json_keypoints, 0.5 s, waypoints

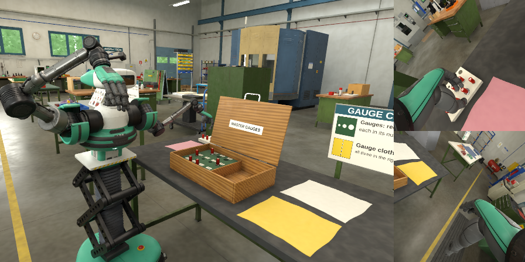R 470 -210 441, 0 0 -100, 100 0 0, 96, tips 15 -12 123, 21 106 124, 4 106 125, -13 107 122, -28 104 102. L 123 732 142, 1 -1 -100, -54 -84 1, 26, tips 15 -26 124, 23 -67 125, 6 -67 125, -10 -41 66, -21 -39 59. Base. Camera 1242 -667 573, -64 73 -25, 75 66 3
{"right": {"points": [469.8, -210.2, 561.0, 411.7, -210.2, 441.1, 527.7, -210.2, 441.0], "thumb": [14.9, -12.0, 123.1], "index": [21.1, 105.6, 124.2], "middle": [3.9, 106.3, 125.3], "ring": [-12.6, 106.7, 121.6], "little": [-28.2, 104.4, 102.2]}, "left": {"points": [122.3, 733.5, 261.8, 110.8, 712.6, 142.0, 135.7, 751.1, 141.6], "thumb": [15.2, -26.4, 124.4], "index": [23.4, -67.3, 125.2], "middle": [6.4, -67.1, 125.3], "ring": [-9.8, -40.6, 66.1], "little": [-21.5, -38.8, 59.4]}, "base": [0.0, 0.0, 0.000]}

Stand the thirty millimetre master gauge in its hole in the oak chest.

{"right": {"points": [469.9, -210.2, 561.1, 411.8, -210.2, 441.1, 527.8, -210.2, 441.1]}, "left": {"points": [112.1, 842.5, 206.9, 107.1, 820.1, 87.0, 118.4, 864.4, 86.9], "thumb": [15.3, -26.4, 124.4], "ring": [-9.9, -40.6, 65.5], "little": [-21.5, -38.8, 59.7]}, "base": [-0.2, -0.1, 0.000]}
